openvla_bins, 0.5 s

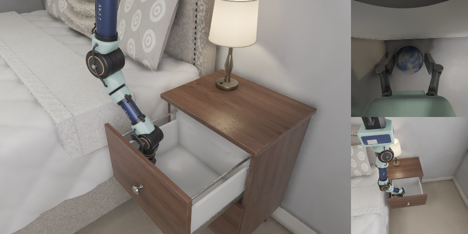R -141 220 1140, -22 63 75, 76 -36 53, 71. Base. Camera 1309, 0 -83 -56

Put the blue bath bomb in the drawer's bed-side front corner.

129 75 91 128 128 128 189 128 128 128
